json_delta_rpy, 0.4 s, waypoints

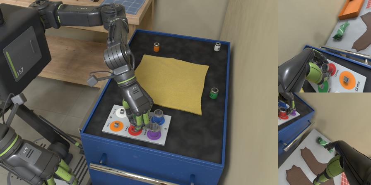R 442 -382 1065, 0 0 -100, 100 6 0, 96, tips 15 -12 123, 24 105 124, 6 106 125, -10 40 66, -21 39 60. L 561 -103 1001, 0 -2 -100, -85 53 -1, 21, tips 15 -27 124, 24 -64 126, 5 -63 125, -10 -42 56, -22 -41 51. Base. Camera 750 -621 1674, -23 68 -70, 95 32 0

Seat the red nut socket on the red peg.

{"right": {"position": {"x": 0.3, "y": 0.0, "z": -0.2}, "thumb": {"thumb_x": -0.1, "thumb_y": 0.3, "thumb_z": 0.1}, "index": {"index_x": -0.6, "index_y": 0.2, "index_z": -0.1}, "middle": {"middle_x": -0.2, "middle_y": 0.0, "middle_z": 0.0}, "ring": {"ring_x": 0.0, "ring_y": 0.0, "ring_z": -0.3}, "little": {"little_x": -0.5, "little_y": 0.0, "little_z": 0.0}}, "left": {"position": {"x": 0.0, "y": 0.0, "z": -4.0}, "rotation": {"roll": 0.1, "pitch": 0.1, "yaw": 0.0}, "grip": 0.07, "thumb": {"thumb_x": -0.1, "thumb_y": -8.8, "thumb_z": -2.0}, "index": {"index_x": -0.5, "index_y": 5.8, "index_z": -1.4}, "middle": {"middle_x": 0.5, "middle_y": 4.2, "middle_z": -1.4}, "ring": {"ring_x": 0.4, "ring_y": 0.3, "ring_z": -0.3}, "little": {"little_x": 0.2, "little_y": -0.4, "little_z": 0.1}}, "base": {"forward": 0.0, "left": -0.7, "turn_left": 0.0}}
